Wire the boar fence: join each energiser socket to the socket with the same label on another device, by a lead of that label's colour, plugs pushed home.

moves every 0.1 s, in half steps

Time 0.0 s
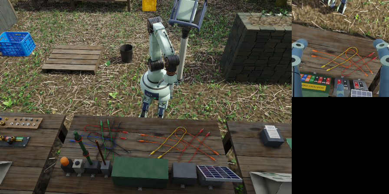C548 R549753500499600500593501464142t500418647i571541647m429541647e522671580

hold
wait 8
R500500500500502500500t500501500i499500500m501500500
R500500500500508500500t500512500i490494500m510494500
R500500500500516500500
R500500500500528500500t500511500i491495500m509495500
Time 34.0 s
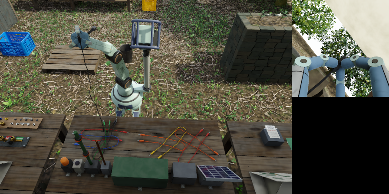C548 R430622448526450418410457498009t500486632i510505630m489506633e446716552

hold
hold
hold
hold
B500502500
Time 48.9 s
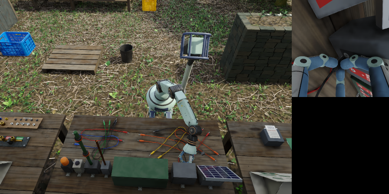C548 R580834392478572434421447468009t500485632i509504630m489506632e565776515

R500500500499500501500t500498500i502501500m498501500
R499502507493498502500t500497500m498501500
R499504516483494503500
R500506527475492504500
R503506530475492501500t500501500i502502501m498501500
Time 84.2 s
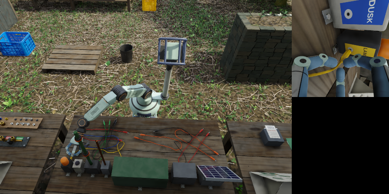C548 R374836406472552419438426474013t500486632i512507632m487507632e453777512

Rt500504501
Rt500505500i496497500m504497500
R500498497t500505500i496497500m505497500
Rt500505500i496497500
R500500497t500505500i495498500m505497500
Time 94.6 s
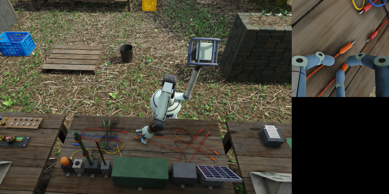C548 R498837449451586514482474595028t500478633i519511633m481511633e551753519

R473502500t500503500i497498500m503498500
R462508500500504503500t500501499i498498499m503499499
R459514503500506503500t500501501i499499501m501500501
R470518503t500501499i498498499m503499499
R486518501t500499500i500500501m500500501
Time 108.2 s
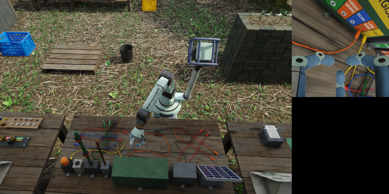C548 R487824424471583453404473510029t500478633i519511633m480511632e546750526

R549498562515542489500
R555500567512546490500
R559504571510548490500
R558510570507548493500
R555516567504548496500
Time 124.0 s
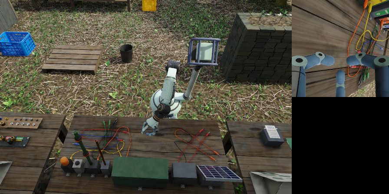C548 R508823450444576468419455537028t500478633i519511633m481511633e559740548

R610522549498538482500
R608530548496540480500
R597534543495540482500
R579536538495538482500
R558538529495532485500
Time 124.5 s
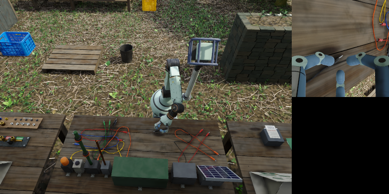C548 R534830463447583483431469566028t500478633i519511633m481511633e558740552

R539540520497526489500
R519534509500516492500
R503526503500508494500
R499516501
hold
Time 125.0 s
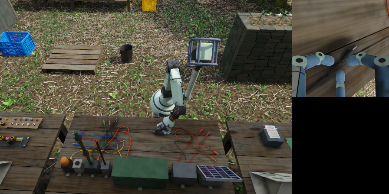C548 R538838466450586488439474575028t500478633i519511633m481511633e559740548

hold
hold
R486500501500498500500t500501499i498499499m501499499
R472500501500496500500t500504498i495497497m504497497
R466504501500494500500t500501499i499499499m501499499
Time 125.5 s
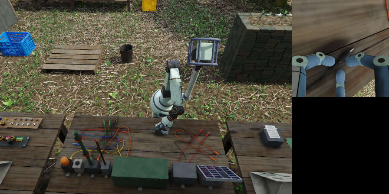C548 R535838466450586488438475574023t500480632i517510631m483510631e559740549

R465508500500492500500t500503499i497498498m504498498
R473514500500492500500t500504499i495497498m505497498
R486518501t500505498i494496497m507496497
R497518500t500501501i500500502m500500502
R500516500i500501502m499500502
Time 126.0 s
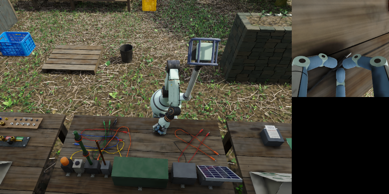C548 R530842466451586486434474571014t500484631i513507630m488508629e559740548

R500514500t500501500i498499500m501499501
R500514500t500505498i494496496m506496497
R500514500i495497497m505497497
R500514500t500501500i498499500m501498499
R497514500t500501500m502497499
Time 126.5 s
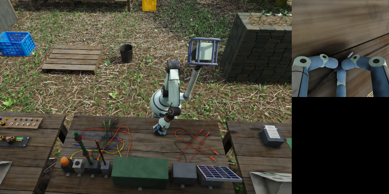C548 R530843466451586485434475571011t500486630i510506628m489509631e559741548

Ri499500501m502496498
Ri500500502m501497499
hold
R497504500
R499494501
R499484501
R500476500t500503499i498499500m504497498
R500468500
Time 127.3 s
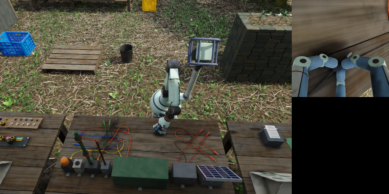C548 R530840466451586486434475571011t500485631i510506630m488508631e559740549

R500464500
R500466500
R500472500m504497497
R500484500
hold
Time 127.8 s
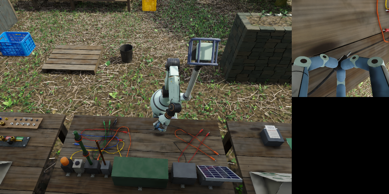C548 R530832466451586486434474571009t500486631i509505629m489508632e559739553

hold
hold
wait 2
R497482489500496503500t500504498i498499499m505496496
R492464476500488503500m505495496
R486460462499474504500t500505498i497498499m506495496
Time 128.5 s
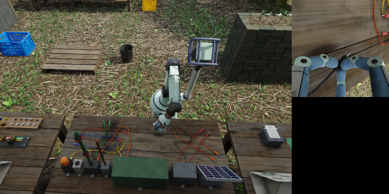C548 R529829464450585484432474568009t500486631i508505629m489508632e559739553

R478468450497464506500
R473476435496456507500
R470486423495452509500t500505497i499499500m507494495
R465494414493450507500t500506496i499499500m508493494
R462500408493450507500t500507495i498499499m509493492
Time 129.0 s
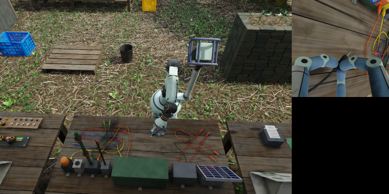C548 R523823444457582462412471537007t500486632i506503628m489508633e559740549

R464506412495454506500m509492492
R467510418493458505500
R472514428492462503500i498499500
R476516434494466503500
R479514443494470503500
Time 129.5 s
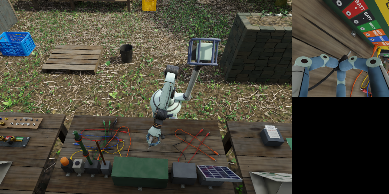C548 R516826422472578444405469503006t500487632i506503627m489508633e556745535

R481514447494472503500
R483516454494474503500i500500501m509491491
R484516455496474502500i501501503m507492492
R486516460494476500500t500506496i502501504m506493493
R490516461494478500500t500505496i503502504
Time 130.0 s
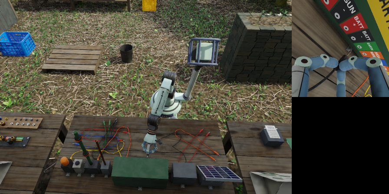C548 R512830409486576436407468482007t500487632i506503628m489508633e550750524

R490518461496480502500
R491520462496484502500
R495520470499490501500
R498514479
R500508489500498500500i500499501
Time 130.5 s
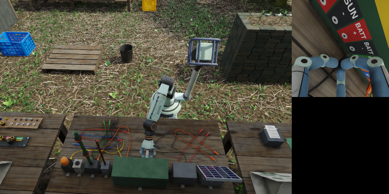C548 R511835400493574433410466472009t500486632i509505630m489508632e546755516

hold
hold
hold
hold
Ri498499499
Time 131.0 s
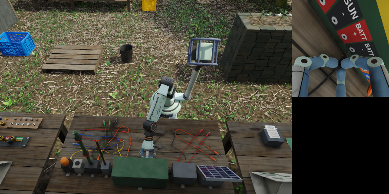C548 R511835400494574433410466471009t500486632i509505631m489508632e545756516

R500496497
R500494494499500499500
R500496494
R498498496
R498500493
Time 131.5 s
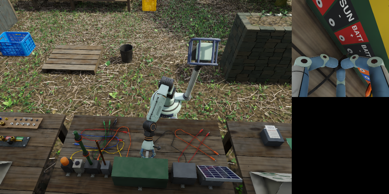C548 R510834398494574433410467471009t500486632i509505631m489508632e545756516

R498502493
R500502492
R501500490
R500500489
R500498489
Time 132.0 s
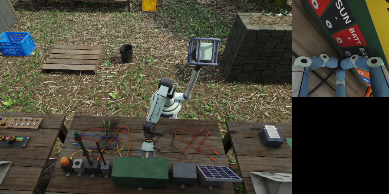C548 R510835396494574433410467471009t500486632i509504630m489507632e545757514

R500500492t500506496i498499499m508494494
Rt500507495i496498498m509494493
Rt500508495m510493493
Rt500507496i497499499m508494494
Rt500505497i499500501m507494495
Rt500504497i500500501m505496496
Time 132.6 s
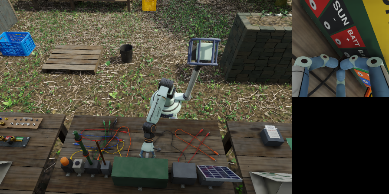C548 R510835395494574433410467471008t500486632i508504629m489508632e544758513

R500500497t500501499m502498499
Rt500499500i501500500m499500500
R500502503496498502500t500497500i503502500m497501500
R502502510490496502500
R502502518483496501500i502501500
R501504523479494502500i502501501
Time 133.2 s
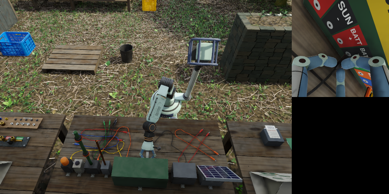C548 R511835397495569427411464472014t500483632i510505629m486508632e545756516

R498506523480494504500i503502502
R499504518483496503500i504502502
R499502513487498502500t500505501i498500503m504497501
Ri498499502m504497500
Ri497499501m504497500
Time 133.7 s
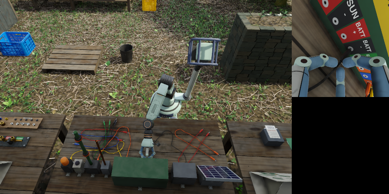C548 R511835401497558419412459474013t500485633i512507632m487508633e545754519

Rt500505500i496498500m505497500
R500500497t500505500i496497500m505498500
Rt500505500i496497500m505498500
R501500496t500505500i496497500m505497500
R500500494t500500499i495498500m501499499
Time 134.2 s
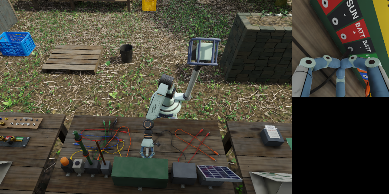C548 R511835401497558419412459474001t500492634i507504633m492505634e545754519

R498500490t500500499i495497500
R498498485i494497499
R499500480t500504498i497499497m505498497
R498502476t500509494i492496492m512495492
R498502476t500514490i487493487m518491486
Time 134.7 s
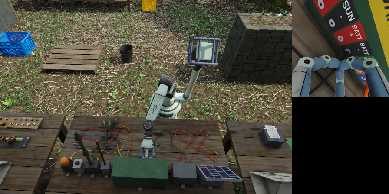C548 R510834399497558419412459474000t500490633i503502631m491504632e545755517

R498504473t500512493i489494491m515492490
R499504472t500509495i492496494m512495493
Rt500506498i496497497m507497497
Rt500505499i497498498m506498498
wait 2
R497508486t500504499i498499499m505499499
